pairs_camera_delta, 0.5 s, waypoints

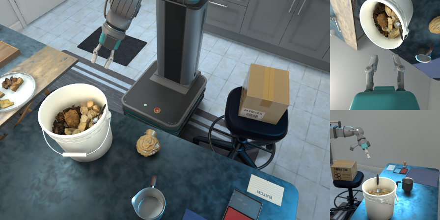R -204 -152 765, -48 73 49, 87 34 36, 30. Camera 925, 1 -60 -80

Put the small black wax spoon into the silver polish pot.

position x=-1 y=+76 z=+101
